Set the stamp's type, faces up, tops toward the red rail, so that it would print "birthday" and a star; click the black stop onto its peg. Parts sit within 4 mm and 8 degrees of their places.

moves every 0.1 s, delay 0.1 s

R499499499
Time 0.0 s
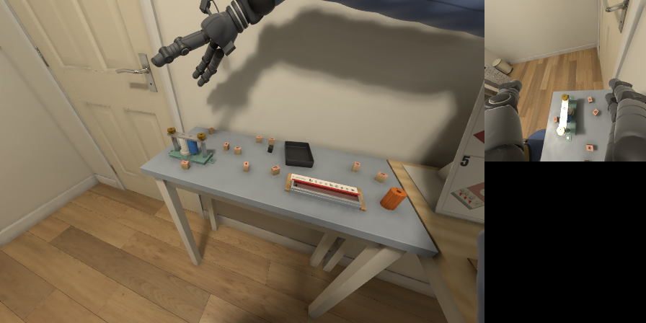C538 R458517383419559500527537589152t500408677i515590678m485590678e628491338 E498537

R499498499
R499496499e501499500
R499492498e501495500
R499489498e501492501
R499486499e501489501
R499484499e501486501
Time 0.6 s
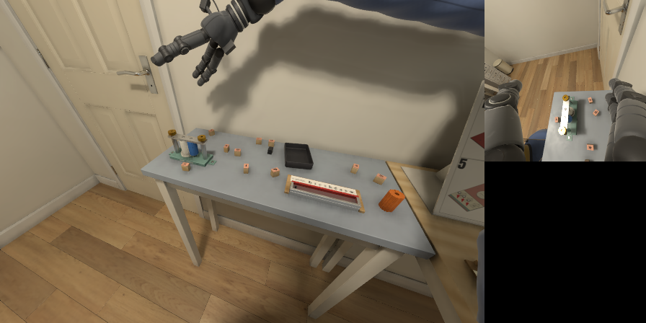C538 R458517383419559500527537589152t500408677i515590678m485590678e628490338 E498537

R499481499e501483501
R499477499e501481500
R499475499e501480500
R499474498e500480500
R499475498e501480500
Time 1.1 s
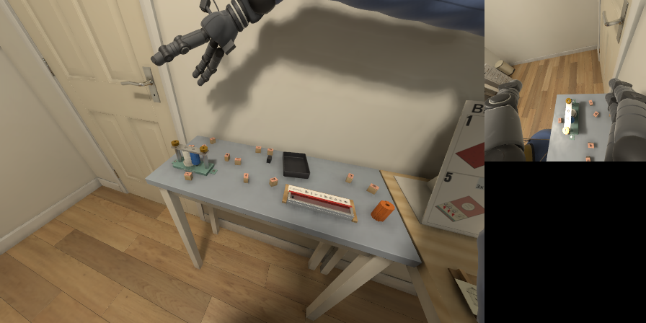C538 R458516383419559500527537589152t500408677i515590678m485590678e628491337 E498537

R499477499e501481500
R499478500e501482500
R498480499e501483501
R498480499e501482501
R499479499e502482500
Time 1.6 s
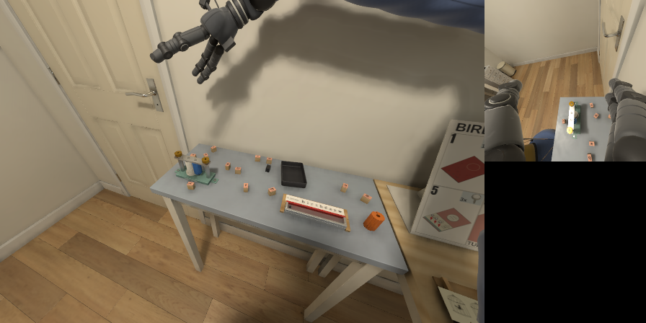C538 R458515383419559500527537589152t500408677i515590678m485590678e627489337 E498537

R499479499e502483500
R499481498e502484501
R499479498e502482501
R499477499e501480500
R499478499e501481500
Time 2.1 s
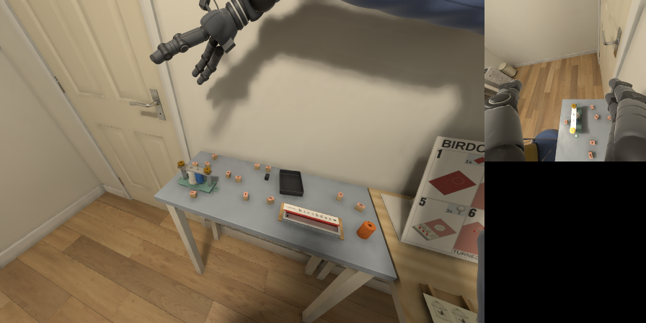C538 R458515383419559500527537589152t500408677i515590678m485590678e628489337 E498537

R499480499e501483501
R499478499e501482501
R499478498e501481500
R498479498e501482500
R498480499e501483501
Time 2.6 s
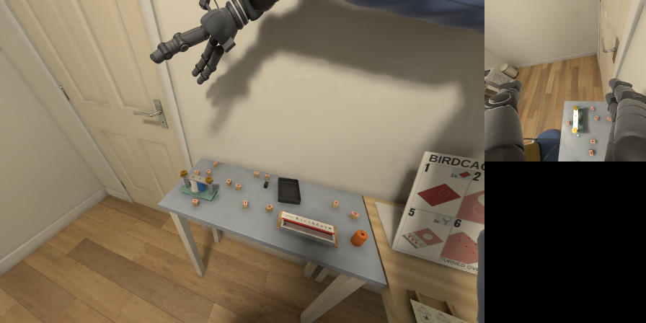C538 R458515383419559500527537589152t500408677i515590678m485590678e627489337 E498537

R499480499e502483501
R499478499e502482500
R499480498e502483500
R499479498e501483501
R499479499e501482501
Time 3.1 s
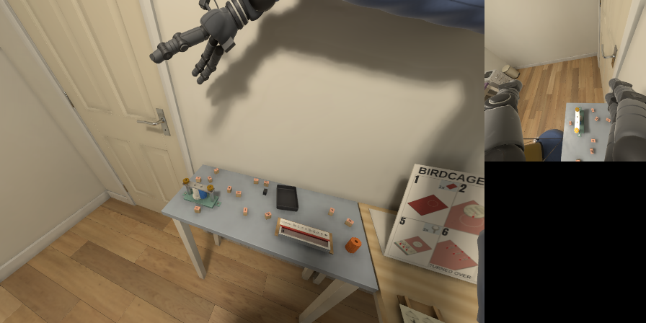C538 R458515383419559500527537589152t500408677i515590678m485590678e628489337 E498537

R498478499e501481500
R498479498e501482500
R499479498e502483500
R499480499e502484501
R499480499e502483501
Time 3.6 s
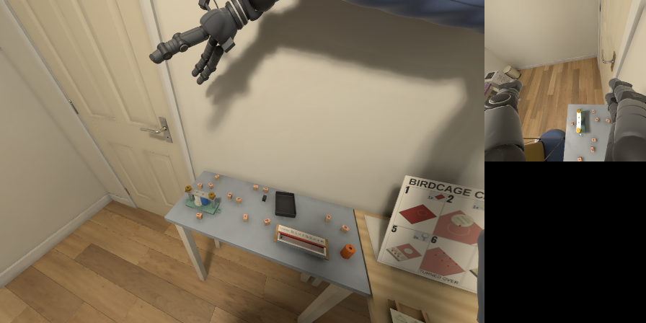C538 R458515383419559500527537589152t500408677i515590678m485590678e627490337 E498537

R499478499e501481501
R499477498e501480500
R498477498e501481500
R498480498e501483501
R499479499e502483501
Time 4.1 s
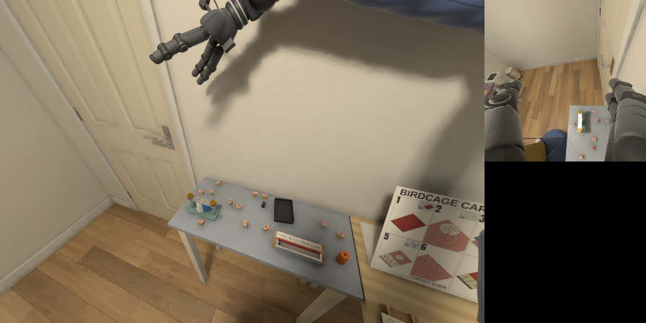C538 R458515383419559500527537589152t500408677i515590678m485590678e627489337 E498537

R499478499e502482500
R499479498e502482500
R498480498e502482501
R498480499e502482501
R499483499e502484501
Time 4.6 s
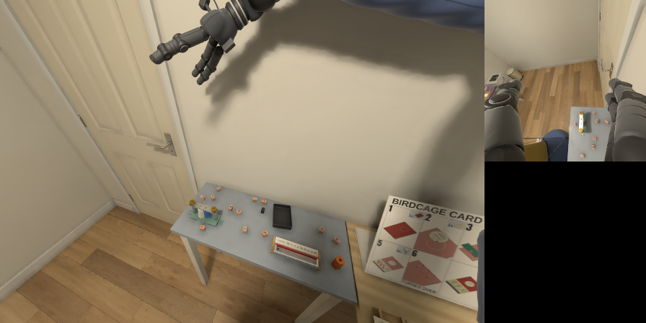C538 R458516383419559500527537589152t500408677i515590678m485590678e627490337 E498537

R499487498e503488501
R499490498e502493501
R499492499e501496500
hold
R498498498
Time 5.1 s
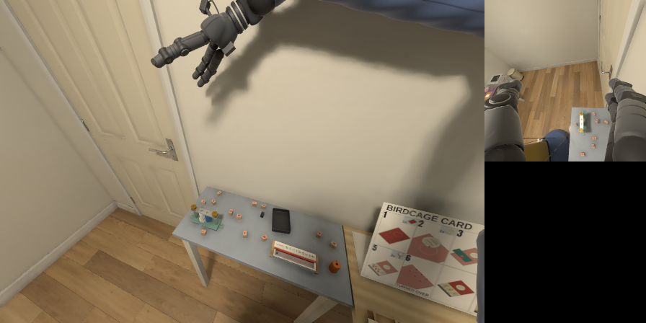C538 R458517383419559500527537589152t500408677i515590678m485590678e628491337 E498537

hold
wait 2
R499496498
R499492498e502496500
R498487499e502490501
R498483499e501485501
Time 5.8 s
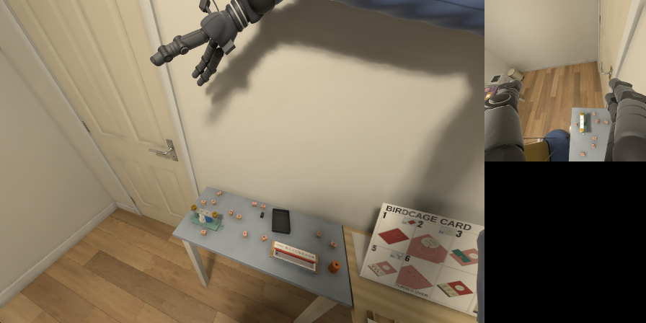C538 R458517382419559500527537589152t500408677i515590678m485590678e627491337 E498537

R498479498e501483500
R499474498e501481500
R499473498e501480500
R499476498e501480500
R498478499e501481500
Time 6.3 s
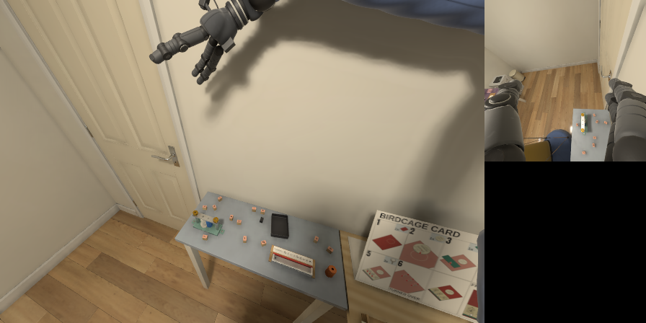C538 R458515382419559500527537589152t500408677i515590678m485590678e627491337 E498537

R498480499e502483501
R498478499e502482500
R499478498e502482500
R499478498e502482500
R499479498e502483501
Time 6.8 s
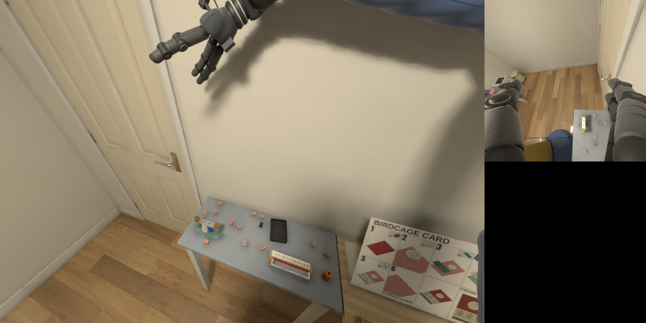C538 R458515382419559500527537589152t500408677i515590678m485590678e627490337 E498537

R498479498e502482501
R498479499e502481500
R498478499e501481500
R498479498e502483501
R499479498e502482501
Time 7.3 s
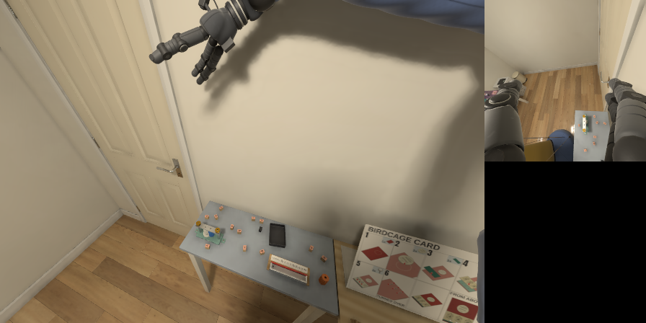C538 R458515382419559500527537589152t500408677i515590678m485590678e627491337 E498537

R499478498e502481500
R499477498e502481500
R498478498e502482500
R498479498e502483500
R498480498e502483501
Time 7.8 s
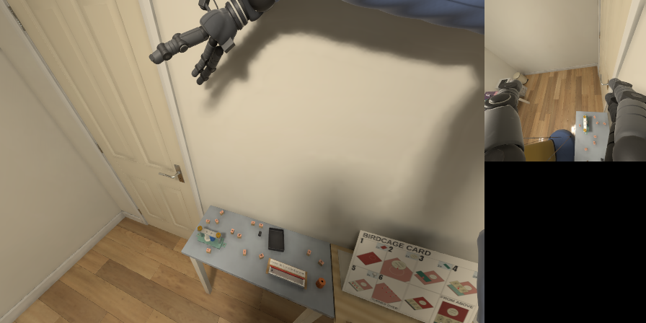C538 R458515382419559500527537589152t500408677i515590678m485590678e627492337 E498537

R498481499e502483501
R498486499e503486501
R499491498e503493501
hold
hold
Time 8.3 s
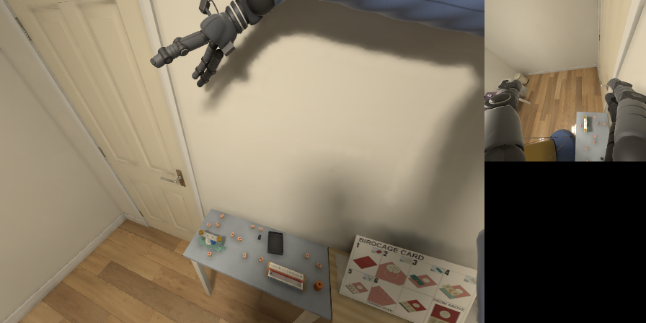C538 R458517382419559500527537589152t500408677i515590678m485590678e628491337 E498537

hold
hold
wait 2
B500504499
R498499498 B499511496
B498517494
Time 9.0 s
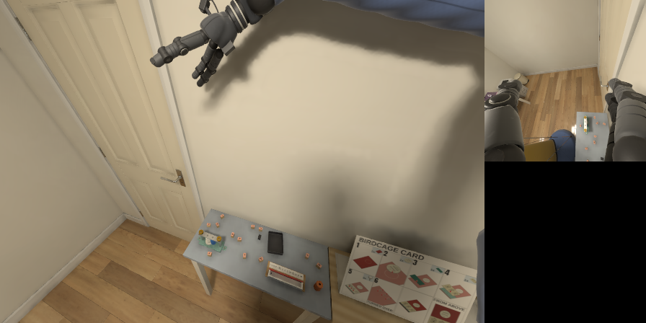C538 R458517382419559500527537589152t500408677i515590678m485590678e627491337 E498537

B497524492
B497530489
B497536487
B496543485
B495548483
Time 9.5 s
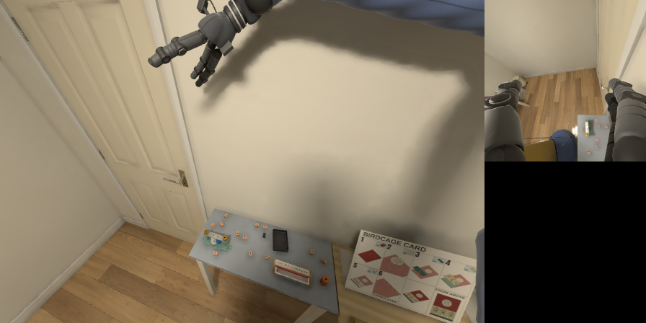C538 R457517382419559500527537589152t500408677i515590678m485590678e626491337 E498537

B495553482
B495558480
B495561479
B494565478
B494568476
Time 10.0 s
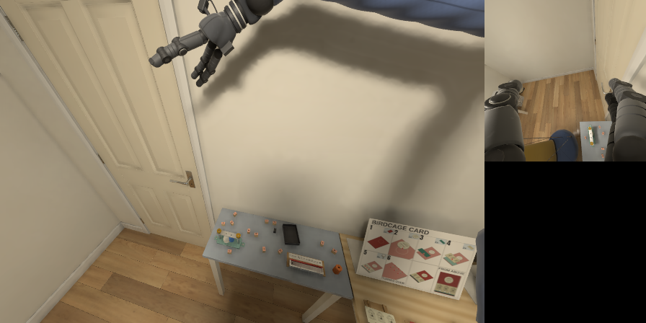C538 R457517382419559500527537589152t500408677i515590678m485590678e626491337 E498537

B494570475
B494570476
B494571476
B494571475
B494570475
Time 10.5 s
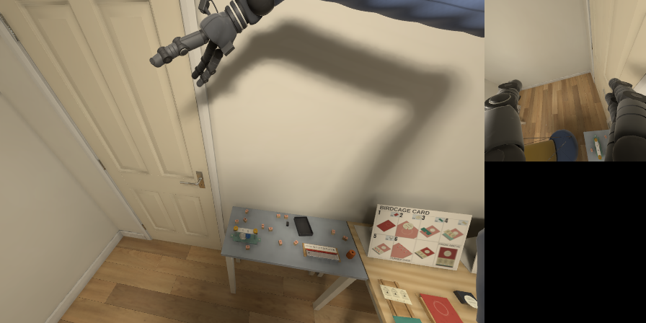C538 R458517382419559500527537589152t500408677i515590678m485590678e625491336 E498537

B494569476
B494567477
B495564478
B495560479
B495557480
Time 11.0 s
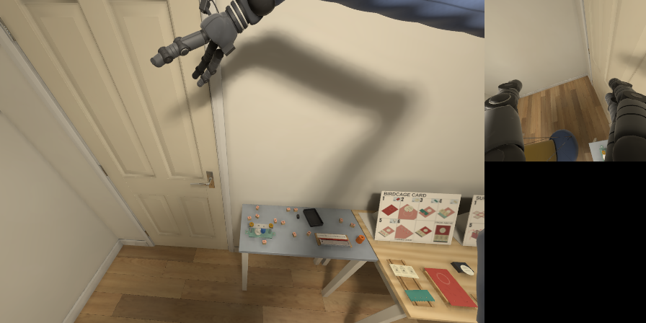C538 R458517382419559500527537589152t500408677i515590678m485590678e626491336 E498537

B495552482
B496547484
B496541486
B497534488
B497528490
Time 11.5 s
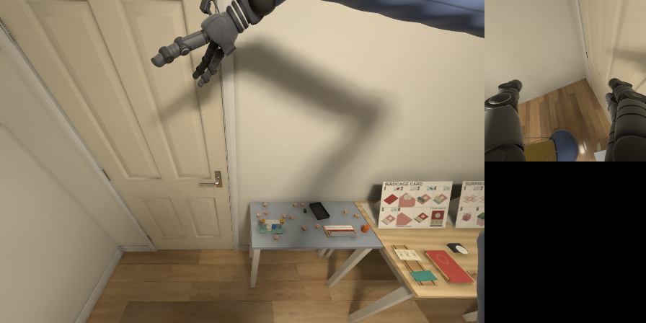C538 R458517382419559500527537589152t500408677i515590678m485590678e629492337 E498537

B498523492
B499516495
B499508497
hold
hold
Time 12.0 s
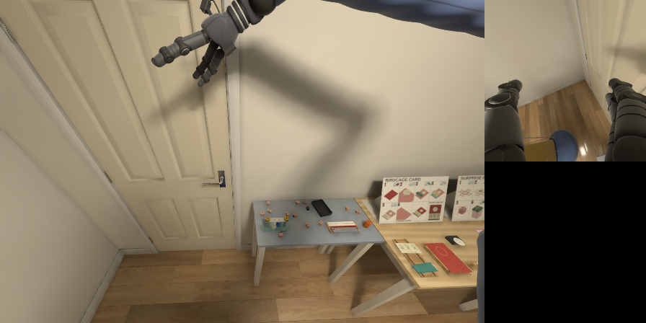C538 R459517382419559500527537589152t500408677i515590678m485590678e629492337 E498537

hold
hold
hold
hold
hold
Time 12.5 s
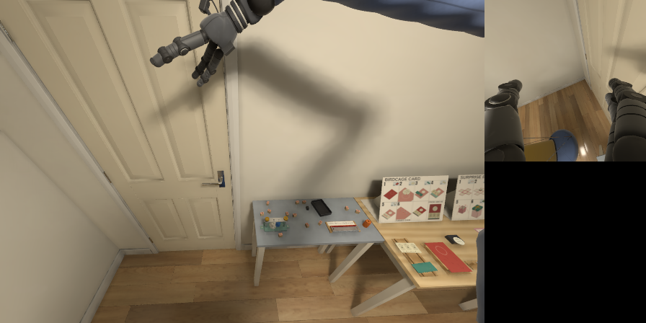C538 R458517382419559500527537589152t500408677i515590678m485590678e627491337 E498537

hold
hold
E493502
E471508
E438518
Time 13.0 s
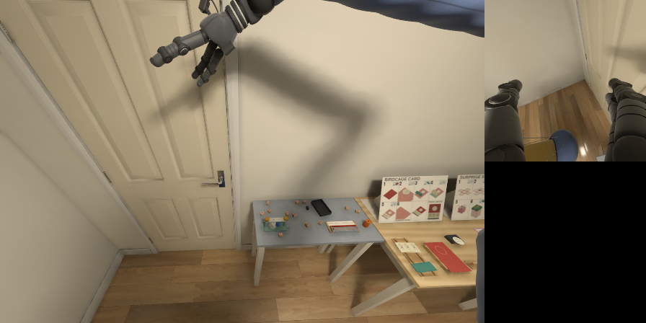C538 R457517382419559500526537589152t500408677i515590678m485590678e627491338 E497537

E406527
R498499498 E386533
E384533
E401528
E433519
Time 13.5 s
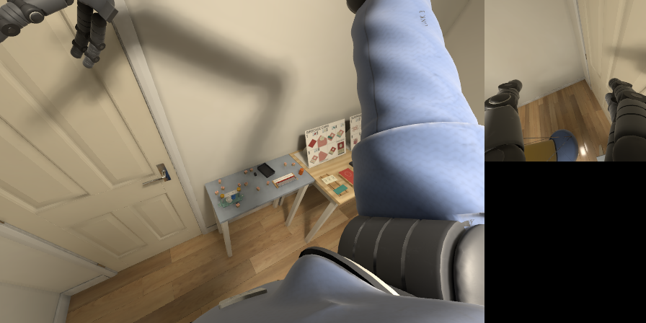C547 R385514341430559459477537590152t500408677i515590678m485590678e554488389 E467546

hold
hold
hold
hold
hold
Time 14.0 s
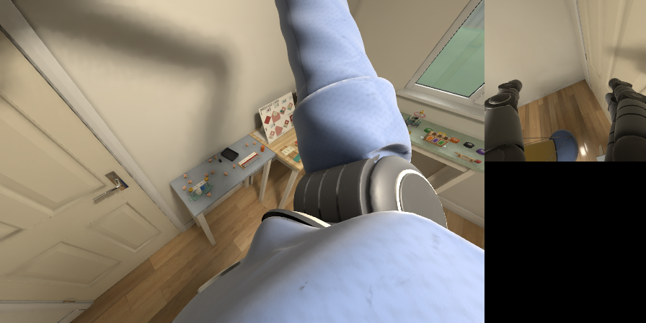C549 R368513320439559447462537585152t500408677i515590678m485590678e526487397 E457549

hold
R504505502499503498500t500501500i500499500m500499500
R509511507497505496500t500510500i500490500m500490500
R513517511496507494500t500512500i500488500m500488500
R516522515495510493500t500511500i500489500m500489500
R519526518494512491500t500508499i500490499m500490499
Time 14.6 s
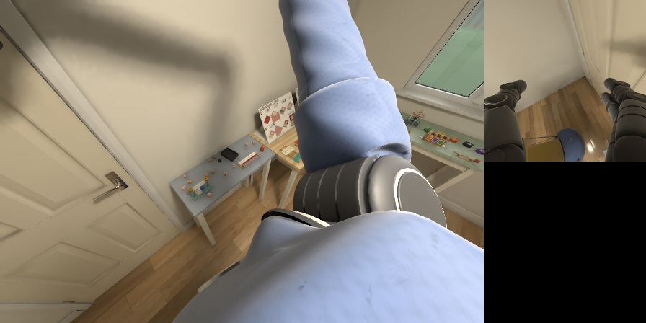C549 R373521326438560450475545586136t500420677i515578679m485578679e532492400 E457549

R521529521494513490500t500507500i500489500m500489500
R521530520494514490500t500506500i500489500m500489500
R521531520494514489500t500506500i500489500m500489500e523512505
R521531521494514489500t500507500i500489500m500489500e523511504
R522531521494514489500t500507500i500489500m500489500e523513504
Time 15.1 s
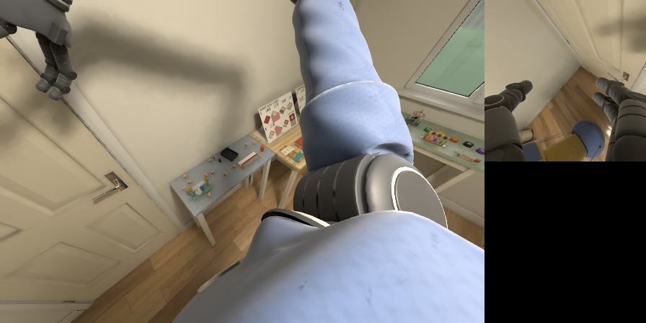C549 R385538339438566459508558581110t500430677i515562678m485562678e544499403 E457549

R522531522494514489500t500508500i500489500m500489500e522514504
R522531522494514489500t500509500i500489500m500489500e521514504
R521531522494514490500t500509500i500489500m500489500e520513503
R521531522495514490500t500509500i500488500m500488500
R522531521495515489500t500509500i500488500m500488500
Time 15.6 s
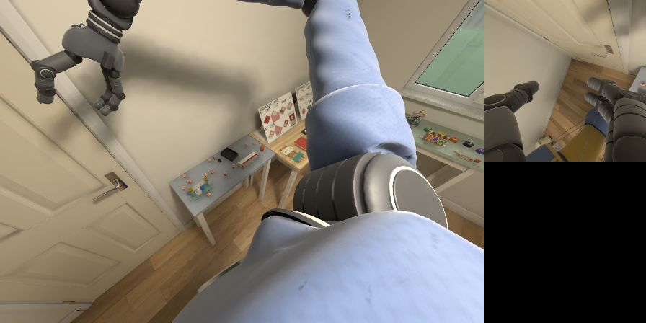C549 R396555351440572465537563568085t500441677i515548678m485548678e553505404 E457549

R522531521495515489500t500509500i500488500m500488500
R522531522495514489500t500510500i500488500m500488500
R522532522495515489500t500511500i500489500m500489500
R522532522496515490500t500512500i500494500m500494500e513510500
R522532522496515490500t500512500i500496500m500496500e513509500
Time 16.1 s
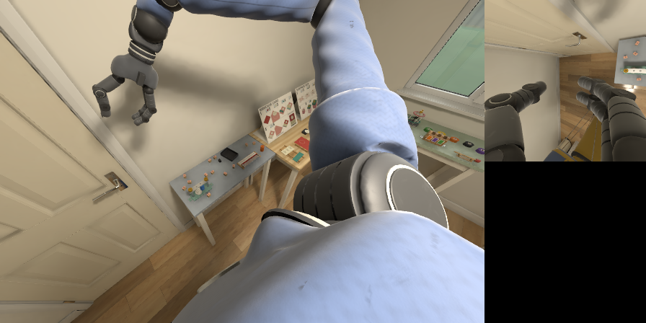C549 R410575366447581474568559544051t500457677i515530678m485530678e563513405 E457549

R522531522496515489500t500513500e511509501
R522531523496515489500t500503499i500496499m500496499e510510501
R522532523496515489500t500510496i500490497m500490497e509510501
R521531522497515490500t500503500i500500499m500500499e508510501
R522532523497516490500i500502501m500502501e508511501
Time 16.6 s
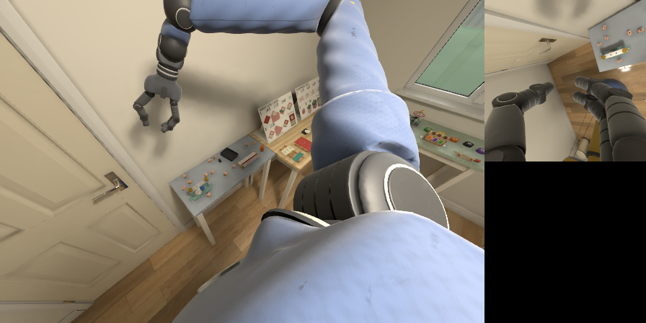C549 R422594380456588480587547517030t500471675i515523676m485523676e568518406 E457549

R522532523497516489500e505511502
R522532523498515489500e502509502
R522532523498515489500i500501500m500501500e502509502
R522533523498516490500e500509501
R522533523499516490500
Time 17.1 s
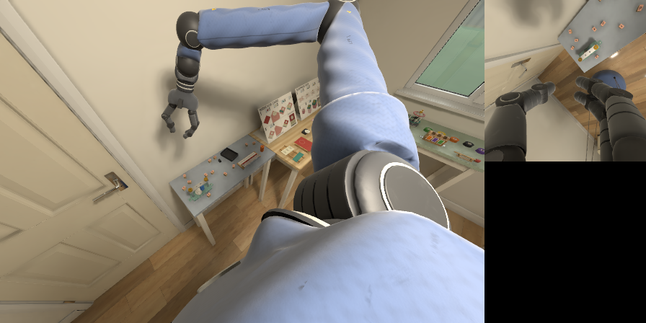C549 R434611393468593485594531489036t500470677i515528678m485528678e570522406 E457549

R523532523499516489500
R522532524499516489500
R522533524500516489500
R522533524500516490500
R522533524500516490500e492508503
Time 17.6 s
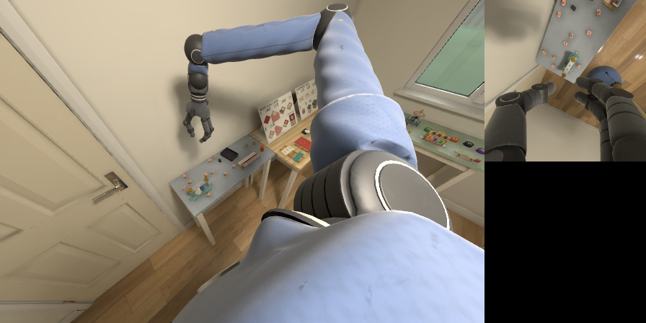C549 R447630407482598489591512460036t500470677i515528678m485528678e568527407 E457549

R523533524501515489500
R522532524502515489500
R523534524502516489500
R523534525502516489500
R523534525502515489500e483510504
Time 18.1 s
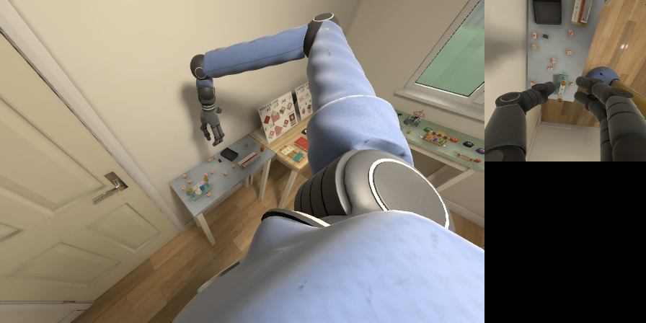C549 R461652423501600492573494432036t500470677i515528678m485528678e562534410 E457549

R522534525503515489500
R523534525503515489500
R523534525503515489500
R523535525504515489500e470511504
R523535525505514489500e466504503
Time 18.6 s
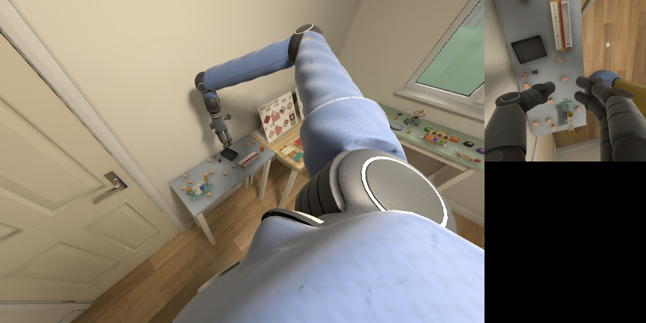C549 R475672438520598492547484413036t500470677i515528678m485528678e550540412 E457549

R521533525505514489500e467513503
R520530523505513490500e470520502
R518526520505510491500
R515521515504508493500
R510514510503506495500
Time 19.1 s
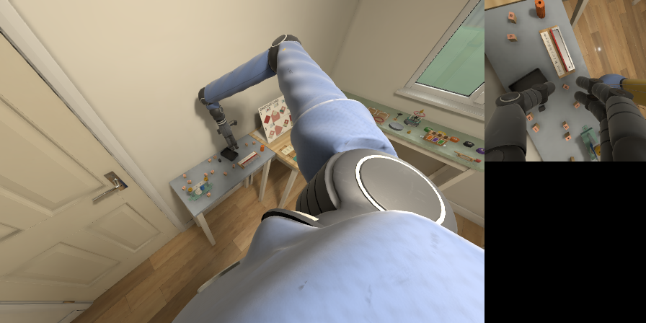C549 R486688450535593492524483404036t500470677i515528678m485528678e537548413 E457549

R505507504502503497500
hold
hold
R500498499
R500499498
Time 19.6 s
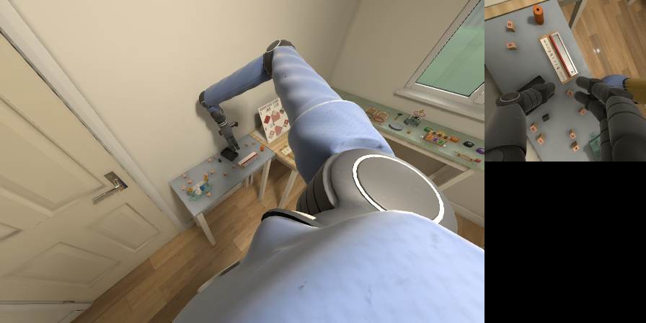C549 R488690452537593493521484403036t500470677i515528678m485528678e534549413 E457549

R499504493501500502500
R499512487501500504500
R499526482501499505500
R498537479501499506500
R498540479501499507500e509522500
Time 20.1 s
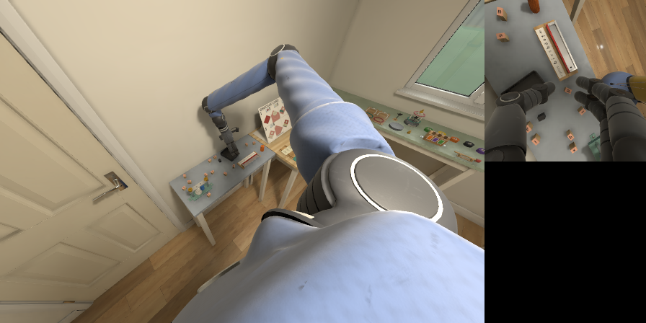C549 R487699447532595494522487403036t500470677i515528678m485528678e538553413 E457549

R498537482501500506500
R498528486500500505500
R500518491e508518498
R500508495500500502500e508514498
Re503507499
